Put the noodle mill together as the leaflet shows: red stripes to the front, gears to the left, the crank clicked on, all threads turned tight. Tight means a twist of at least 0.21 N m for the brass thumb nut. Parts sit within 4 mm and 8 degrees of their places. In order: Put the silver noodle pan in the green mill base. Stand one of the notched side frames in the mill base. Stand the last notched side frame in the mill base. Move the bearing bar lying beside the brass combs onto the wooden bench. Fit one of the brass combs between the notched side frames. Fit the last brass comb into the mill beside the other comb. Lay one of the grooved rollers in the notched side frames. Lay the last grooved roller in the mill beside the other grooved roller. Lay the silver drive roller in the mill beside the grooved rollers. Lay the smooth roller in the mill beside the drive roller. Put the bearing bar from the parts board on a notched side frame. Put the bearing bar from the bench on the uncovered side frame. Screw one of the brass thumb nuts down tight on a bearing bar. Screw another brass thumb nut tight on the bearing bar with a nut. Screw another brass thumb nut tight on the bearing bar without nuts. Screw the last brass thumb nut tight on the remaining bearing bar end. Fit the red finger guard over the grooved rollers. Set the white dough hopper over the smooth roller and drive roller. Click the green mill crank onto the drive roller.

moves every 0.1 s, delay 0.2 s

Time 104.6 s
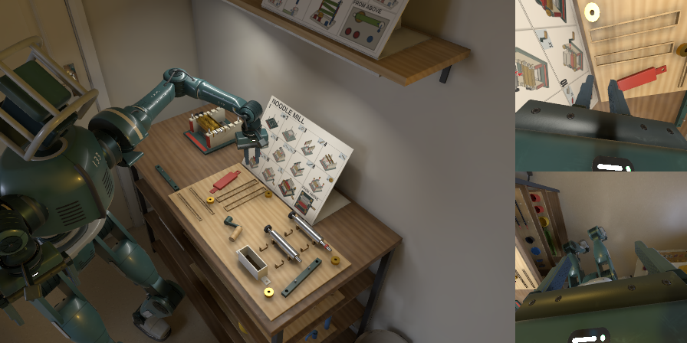C541 R389688363501600500431501427110e330660325 L494739536500600500402500478026e428675571

B488512467
B493507482
hold
hold
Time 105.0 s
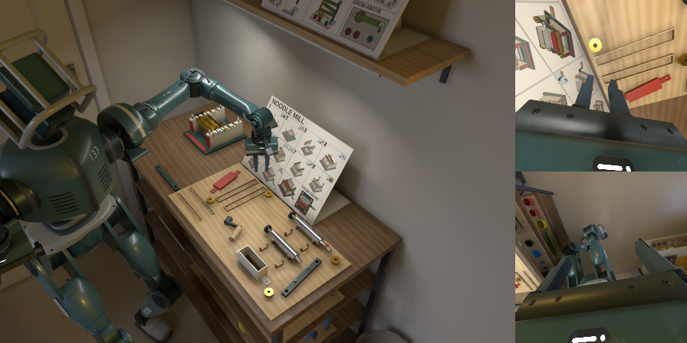C541 R373688370501600500421500438110e309660341 L502739526500600500400500493026e441675570

hold
hold
hold
L506502491500497500516
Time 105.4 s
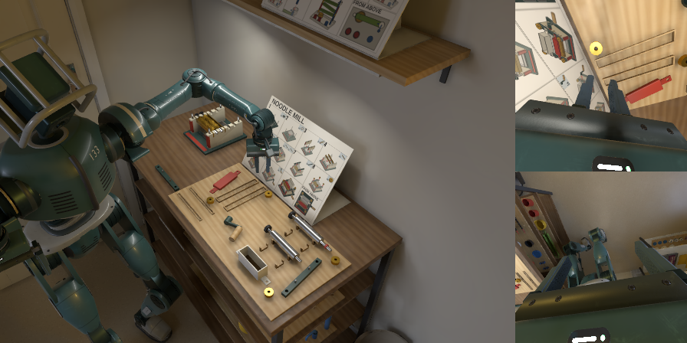C541 R372688371500600500421500439110e308660342 L502739525500600500400500494026e442675570

L513504480500494500500
L521506469500491500500
L527507462500488500500
L529507459500487500500
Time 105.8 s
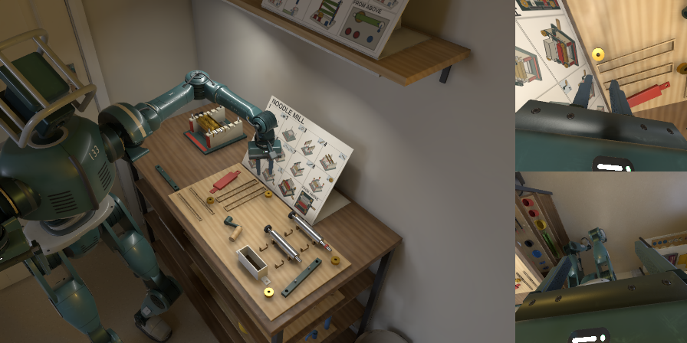C541 R372688371500600500421500439110e308660342 L505740521500600500401500489035e446677567

L529507458500487500500
L528507457500487500500
L528508458500487499500
L529508458500487499500
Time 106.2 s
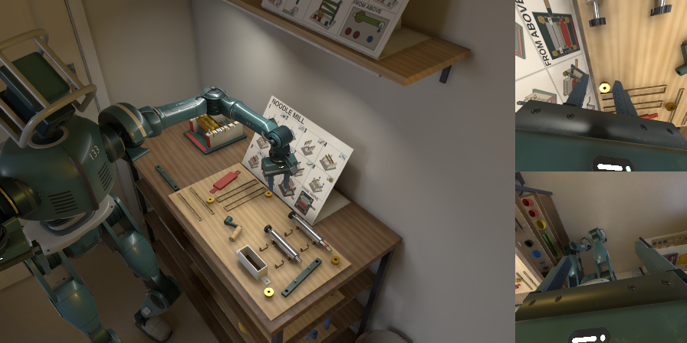C541 R372688371500600500421500439110e308660342 L517743504500600500404500470042e461686553

L529507458500487499500
L529507458500487499500
L528507460500488499500
L522506469500490499500
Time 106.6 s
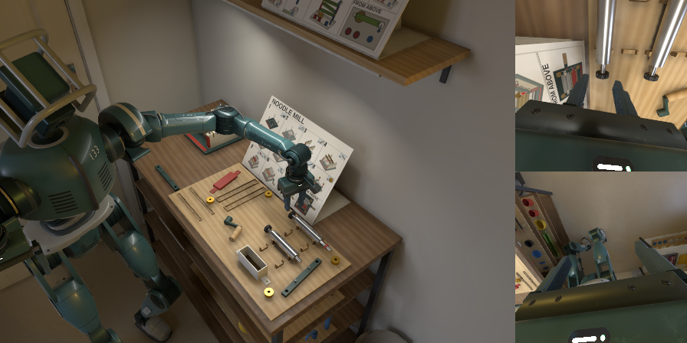C541 R372688371500600500421500439110e308660342 L530746485500600500412500452042e472692532

L514504480500494499500
L508501491500497499500
hold
L501500500
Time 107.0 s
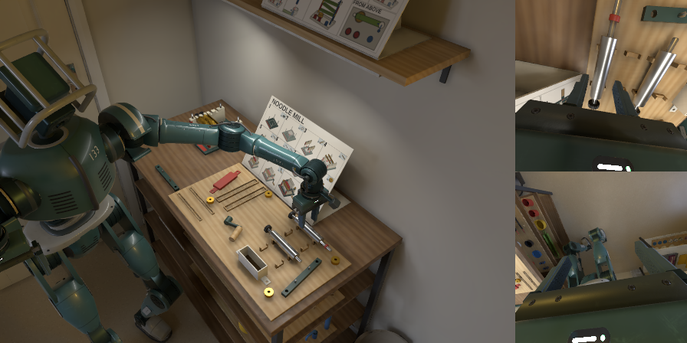C541 R372688371500600500421500439110e308660342 L540749471500600500420500439042e476693512

hold
L500501500
L500505500
L500511501
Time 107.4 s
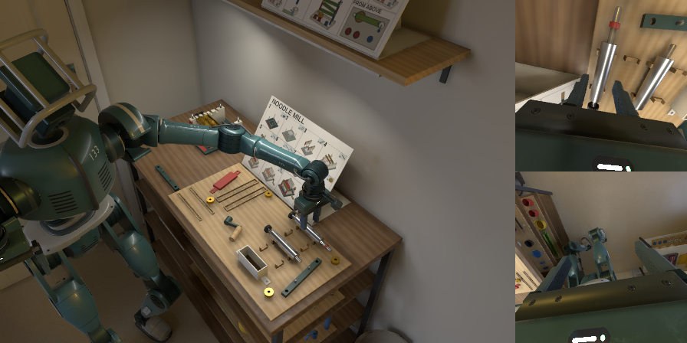C541 R372688371500600500421500439110e308660342 L540749471500600500421500439042e477693511

L500515500
L500516500
L500512500
L500506500
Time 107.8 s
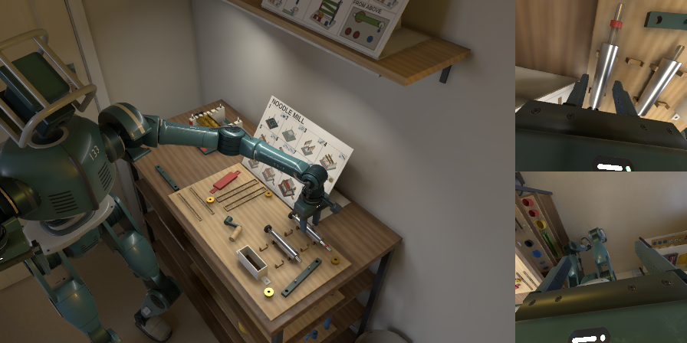C541 R372688371500600500421500439110e308660342 L540754471500600500421500439042e476694510

L500502500
hold
hold
hold
hold
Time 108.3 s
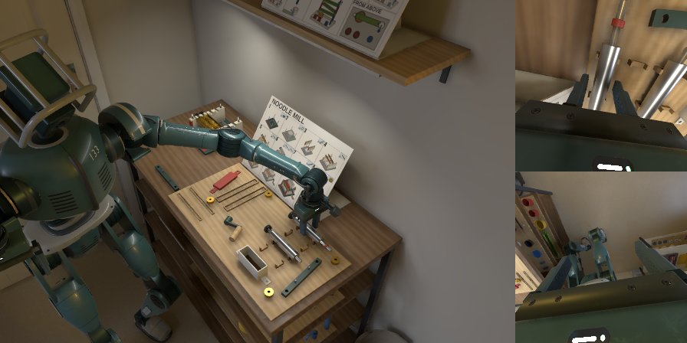C541 R372688371500600500421500439110e308660342 L540756471500600500421500439042e476696510

L500500499
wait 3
L500500500500500500460
L500500500500500500460
L500500500500500500462
hold
hold
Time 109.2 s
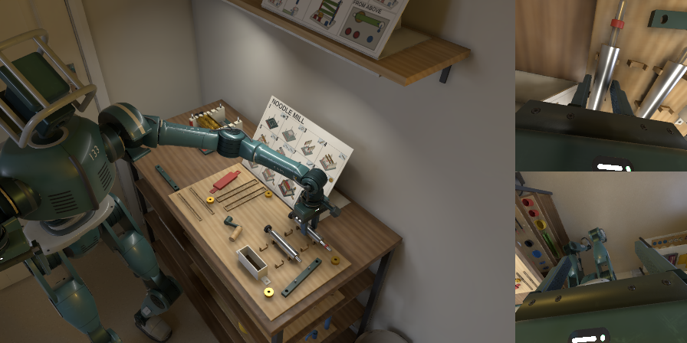C541 R372688371500600500421500439110e308660342 L540756471501600500421500439029e476696510

hold
L500499500
L500496500
L500489500
L500478500
L494472506
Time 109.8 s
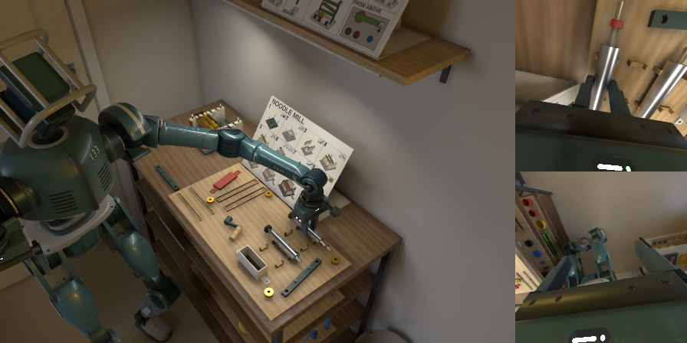C541 R372688371500600500421500439110e308660342 L540756471500600500421500439027e476696510

L483469517499500502500
L472475528498500503500e492491550
L465485535498500503500e486493557
L462494538498500504500e481493556
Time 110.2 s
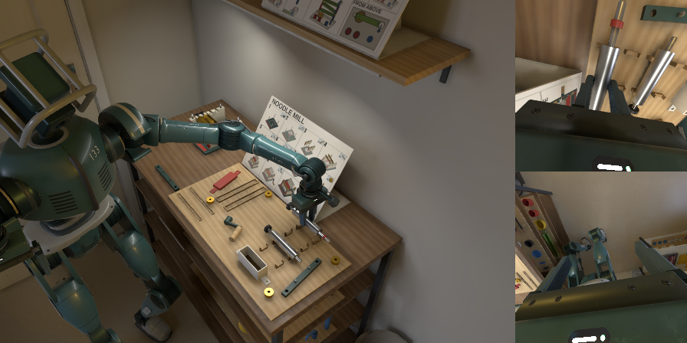C541 R373688371500600500421500439110e308660342 L537746474499600499421499439027e476692518

L462495538498500504500
L461494539498500504500
L461493539497500504500
L462494539497500504500
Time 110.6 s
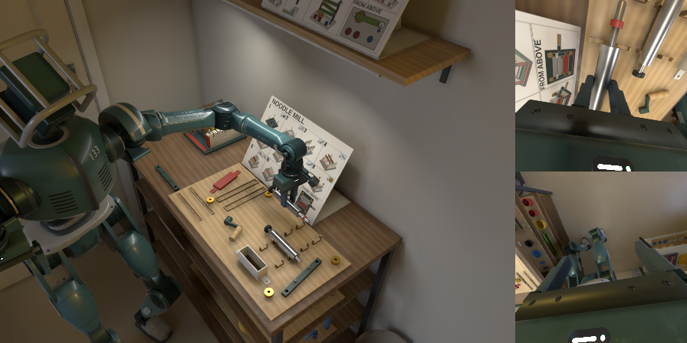C541 R372688371500600500421500439110e308660342 L521742490495600496421494439027e468689542

L464494540498500503500
L466493542498500503500
L468492544498500504500
L470492545498500504500
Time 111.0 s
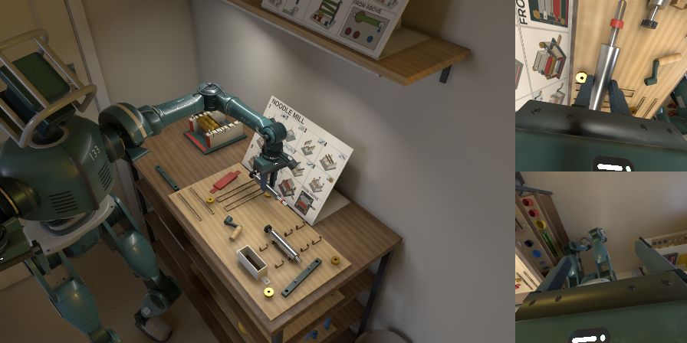C541 R372688371500600500421500439110e308660342 L505740507491599492421488439027e454682561

L472492545498500504500
L473491546498500504500e461482519
L474491547498500504500e461485516
L474491547497500503500e461486513
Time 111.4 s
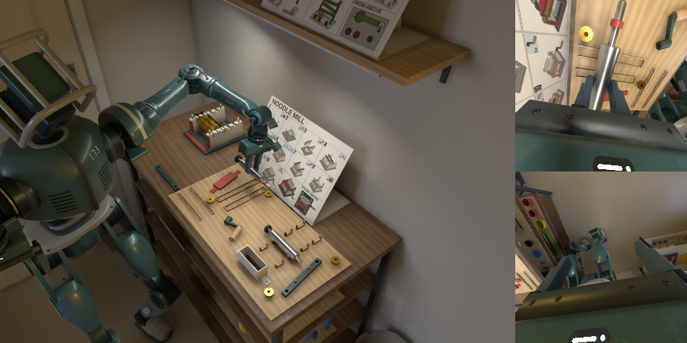C541 R372688371500600500421500439110e308660342 L489736528485598488422481440027e432670575

L474491546498500503500e463487510
L475491547498500504500e467489507
L477492548498500504500e473491504
L480493548498499503500e476494503
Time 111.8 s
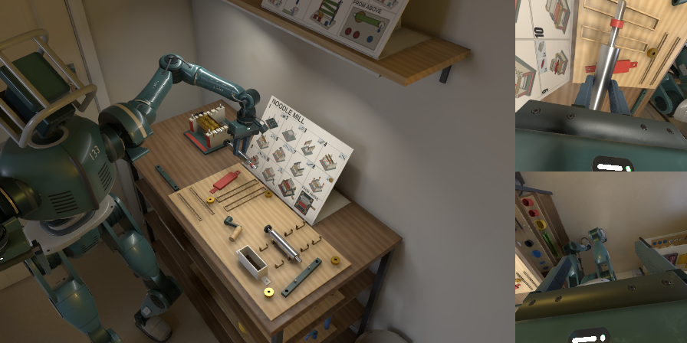C541 R372688371500600500421500439110e308660342 L479733546481597485423476441027e419665578

L481494550498500503500e482496502
L483496551499500503500e488500502
L485497551499500503500e493501501
L486497551498500503500
